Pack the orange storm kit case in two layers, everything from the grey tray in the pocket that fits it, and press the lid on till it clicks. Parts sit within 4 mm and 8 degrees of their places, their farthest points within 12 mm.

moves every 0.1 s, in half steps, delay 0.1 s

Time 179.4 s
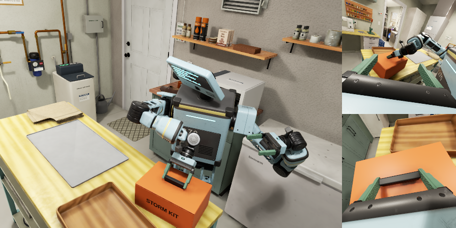C527 R519692455464570438414499550100e470635517 L607645476402508484483496599110e682706522

R500546500
R500550500
hold
hold
hold
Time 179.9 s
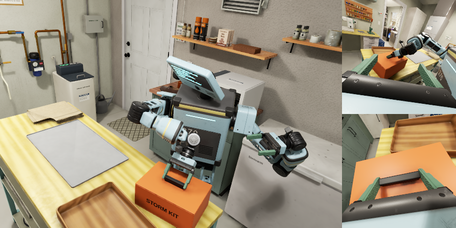C527 R519692455463569438414499550100e470636517 L607646477402508484483496598110e682706522

hold
R500536500
R500520500
R500510500
R500500500e502492504
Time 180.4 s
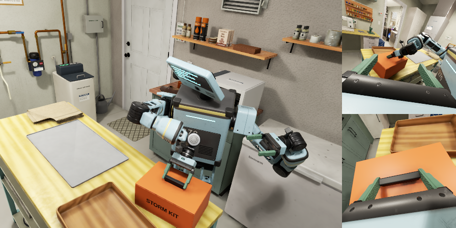C527 R519692455463569437414499550100e470636517 L607646476402508484483496598110e682706522

R500496500e502490504
R500494500e500492503
Re500496503
hold
hold
